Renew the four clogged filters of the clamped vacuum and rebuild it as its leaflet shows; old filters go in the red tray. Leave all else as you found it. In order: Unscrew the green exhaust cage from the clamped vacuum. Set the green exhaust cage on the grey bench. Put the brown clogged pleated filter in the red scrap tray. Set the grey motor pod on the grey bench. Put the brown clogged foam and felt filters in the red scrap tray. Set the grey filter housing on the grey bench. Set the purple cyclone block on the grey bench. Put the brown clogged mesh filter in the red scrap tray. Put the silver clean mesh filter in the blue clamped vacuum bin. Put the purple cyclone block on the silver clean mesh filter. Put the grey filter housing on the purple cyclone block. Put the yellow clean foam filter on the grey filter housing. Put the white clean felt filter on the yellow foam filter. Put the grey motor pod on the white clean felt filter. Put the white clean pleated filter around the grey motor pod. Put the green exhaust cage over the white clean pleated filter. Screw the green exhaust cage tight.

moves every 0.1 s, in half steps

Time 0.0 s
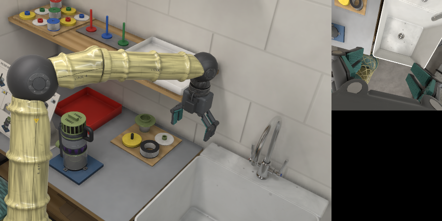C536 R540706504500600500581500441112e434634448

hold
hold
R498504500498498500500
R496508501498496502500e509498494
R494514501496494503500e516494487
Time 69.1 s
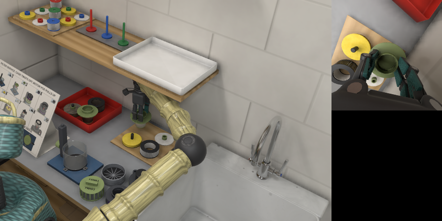C536 R498790636503599515538485591054e545739516

R444476470534496494500e529482452
R434478460534496494500e525480455
R425482449528496494500e516478463
R420486439516496495500e503474478
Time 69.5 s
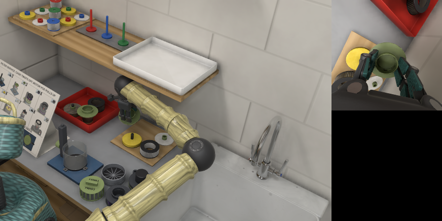C536 R482785626509590543533456584054e550735506

R420486431502496496500e493472492
R424478425492496498500e484468499
R429468421486496497500e478462501
R433462418480496497500e476460501
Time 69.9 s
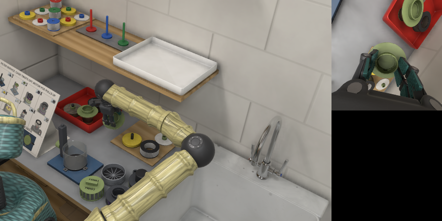C536 R465780610510590542529457586054e547727504

R439460416478496497500e474460500
R447460411474498498500e476460497
R452462407472498498500e478464497
R446470408470496500500e478472505
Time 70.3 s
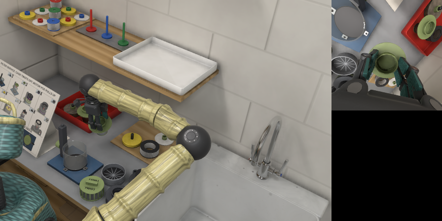C536 R453771590511596526526472592054e543719503

R435482416470496506500e475480514
R424496427469496510500e472490526
R420508439471496512500e474500534
R434524458479496513500e482510533
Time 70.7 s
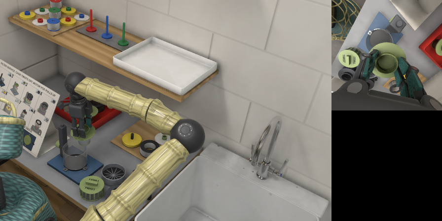C536 R437770573505600506524493597054e537716508

R458538473485496509500e492520528
R481554487492498505500e501528522
R492562498e505528516
R498544500e505520510
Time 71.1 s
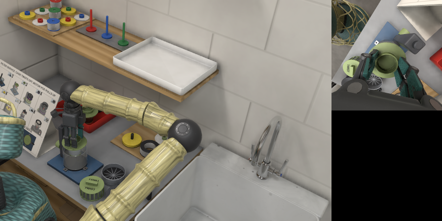C536 R431782570500600500523500597054e536721513

R500520500
R500506500
hold
R500500500
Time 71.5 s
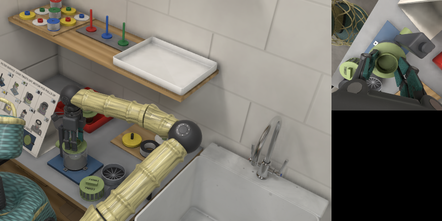C536 R431785570500600500523500597054e537722513

hold
hold
R500508500
R500516498
R500516498
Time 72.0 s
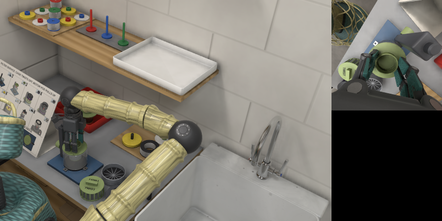C536 R431786570500600500523500597054e537723513

R500512500
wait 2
R500502500
hold
R500502500500500500520
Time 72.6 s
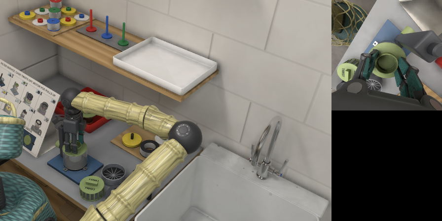C536 R431788570500600500523500597054e537723514

hold
hold
hold
R498496498
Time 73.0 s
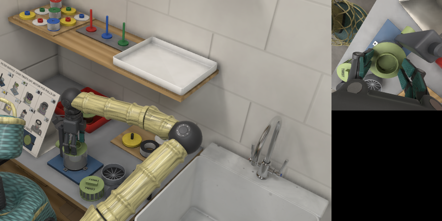C536 R432788570500600500523500597074e537723514

R498484500
R504472498
R525472484500500500503e522498473
R548478467500500500503e543506455
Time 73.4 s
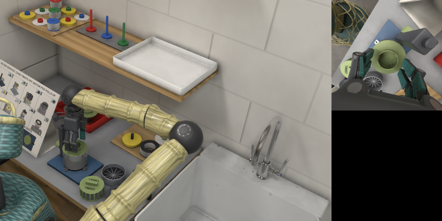C536 R434784568500600500523500597076e539722510

R567490454e556512437
R575500447e565520426
R580512443e565528422
R578522441e563532420
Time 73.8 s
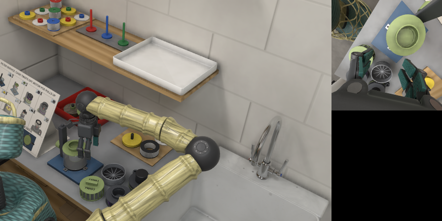C536 R448783559499600500523500597077e553726495

R574526436e559536417
R570528434e555538415
R566528432e551540413
R567528428e548544407
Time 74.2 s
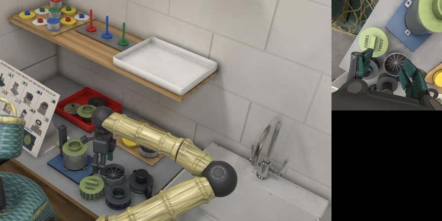C536 R464789544499600501523500597077e566735475

R565528428e544546405
R562532430e540550404
R552532441e531546416
R539532454e522540433
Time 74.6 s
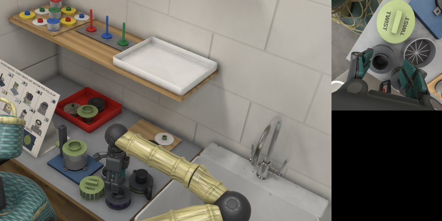C536 R479797527499600501523499597077e574746454

R522522475
R506514494
hold
hold
